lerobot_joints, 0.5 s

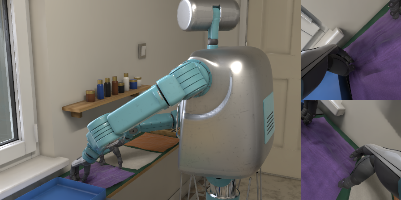R joints 40 9 -54 73 3 -64 54, 547 -61 30, 0 0 -100, 100 -1 0, 81, tips 14 -2 124, 22 95 126, 3 95 125. L joints 61 24 -92 72 23 -49 76, 564 134 16, 0 0 -100, -100 1 0, 0, tips 16 -48 121, 20 -62 125, 4 -57 123. Torso joints 339. Base. Camera -358 1262 678, 46 -86 -21, -89 -47 -1
{"right_j1.pos": 40.1, "right_j2.pos": 9.1, "right_j3.pos": -54.5, "right_j4.pos": 72.7, "right_j5.pos": 3.4, "right_j6.pos": -64.2, "right_j7.pos": 54.0, "right_grip.pos": 85, "right_thumb_x.pos": 14.2, "right_thumb_y.pos": -1.7, "right_thumb_z.pos": 124.1, "right_index_x.pos": 22.1, "right_index_y.pos": 94.8, "right_index_z.pos": 125.7, "right_middle_x.pos": 3.3, "right_middle_y.pos": 94.7, "right_middle_z.pos": 125.4, "left_j1.pos": 61.4, "left_j2.pos": 24.0, "left_j3.pos": -92.0, "left_j4.pos": 71.8, "left_j5.pos": 23.5, "left_j6.pos": -49.5, "left_j7.pos": 76.1, "left_grip.pos": 0, "left_thumb_x.pos": 16.2, "left_thumb_y.pos": -48.1, "left_thumb_z.pos": 120.8, "left_index_x.pos": 20.2, "left_index_y.pos": -62.0, "left_index_z.pos": 124.8, "left_middle_x.pos": 3.7, "left_middle_y.pos": -57.5, "left_middle_z.pos": 123.2, "t1.pos": 339.4, "forward.pos": 0.0, "left.pos": 0.0, "turn_left.pos": 0.0}

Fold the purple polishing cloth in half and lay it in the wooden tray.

{"right_j1.pos": 39.6, "right_j2.pos": 8.2, "right_j3.pos": -54.9, "right_j4.pos": 69.7, "right_j5.pos": 1.9, "right_j6.pos": -61.8, "right_j7.pos": 54.6, "right_grip.pos": 84, "right_thumb_x.pos": 14.7, "right_thumb_y.pos": -1.1, "right_thumb_z.pos": 124.1, "right_index_x.pos": 21.5, "right_index_y.pos": 94.7, "right_index_z.pos": 125.2, "right_middle_x.pos": 4.3, "right_middle_y.pos": 94.5, "right_middle_z.pos": 125.1, "left_j1.pos": 61.3, "left_j2.pos": 23.9, "left_j3.pos": -92.1, "left_j4.pos": 71.5, "left_j5.pos": 23.6, "left_j6.pos": -49.4, "left_j7.pos": 76.0, "left_grip.pos": 0, "left_thumb_x.pos": 18.6, "left_thumb_y.pos": -63.9, "left_thumb_z.pos": 112.7, "left_index_x.pos": 20.0, "left_index_y.pos": -46.4, "left_index_z.pos": 119.1, "left_middle_x.pos": 4.4, "left_middle_y.pos": -54.4, "left_middle_z.pos": 121.7, "t1.pos": 339.3, "forward.pos": 0.1, "left.pos": 0.1, "turn_left.pos": 0.0}
